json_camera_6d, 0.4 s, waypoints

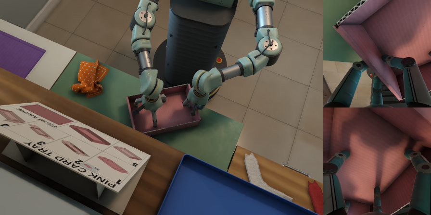R -45 12 1270, -3 39 92, -20 -90 38, 135, tips 0 -76 146, 66 37 145, -65 38 146. L 153 -9 1276, -5 39 92, -98 17 -13, 8, tips 0 20 144, 1 -4 146, -10 -4 143. Base. Camera 1191, 3 -39 -92
{"right": {"position": [-0.045, 0.012, 1.270], "rotation": [-0.979, 0.175, -0.104, -0.201, -0.904, 0.376], "gripper": 0.135, "thumb": [0.000, -0.076, 0.146], "index": [0.066, 0.037, 0.145], "middle": [-0.065, 0.038, 0.146]}, "left": {"position": [0.153, -0.009, 1.276], "rotation": [0.207, 0.904, -0.373, -0.977, 0.170, -0.130], "gripper": 0.008, "thumb": [0.000, 0.020, 0.144], "index": [0.001, -0.004, 0.146], "middle": [-0.010, -0.004, 0.143]}, "base": [0.000, 0.000, 0.000]}

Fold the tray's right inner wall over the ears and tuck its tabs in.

{"right": {"position": [-0.045, 0.016, 1.284], "rotation": [-0.979, 0.174, -0.108, -0.203, -0.906, 0.372], "gripper": 0.120, "thumb": [0.000, -0.069, 0.148], "index": [0.057, 0.034, 0.148], "middle": [-0.060, 0.032, 0.148]}, "left": {"position": [0.150, -0.009, 1.271], "rotation": [0.209, 0.904, -0.374, -0.976, 0.168, -0.140], "gripper": 0.015, "thumb": [0.000, -0.002, 0.133], "index": [-0.025, 0.017, 0.121], "middle": [0.013, 0.008, 0.126]}, "base": [0.001, 0.000, 0.000]}
